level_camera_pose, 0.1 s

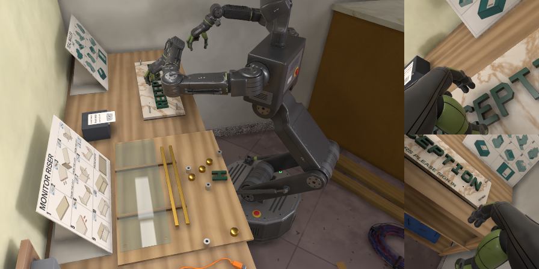R -11 872 1791, 0 100 0, -98 0 -22, 66, tips 15 6 124, 24 87 126, 6 88 125, -10 40 66, -21 39 60. L -215 913 1484, 1 100 -1, 97 -1 23, 66, tips 15 -6 124, 24 -87 125, 6 -87 125, -10 -40 66, -21 -39 59. Base. Camera 984, 1 65 76, 100 -1 0
R497718698500600500402500478066t500500500i500500500m500500500r500500500l500500500 L446728621501600499597499523066t500500500i500500500m500500500r500500500l500500500 B500500500

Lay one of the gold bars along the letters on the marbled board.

Rr500500499 L446723621501600499597499523066
